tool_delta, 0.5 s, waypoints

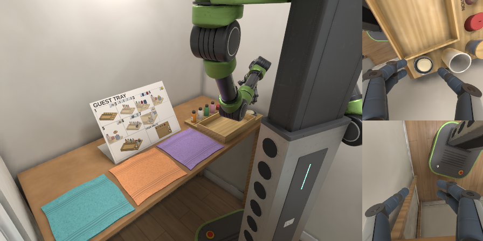R 547 690 966, 0 100 0, -74 0 -67, 55, tips 0 -37 146, 12 36 147, -12 36 147. L 392 542 1192, 0 100 0, -29 0 96, 62, tips 0 40 145, 12 -39 146, -12 -39 147. Base. Camera 677, -1 50 87, 100 2 0

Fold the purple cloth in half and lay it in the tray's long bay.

R500500500500500500500t500500500i500500500m500500500 L700460492500501480501t500499500i500500500m500500500 B500500500
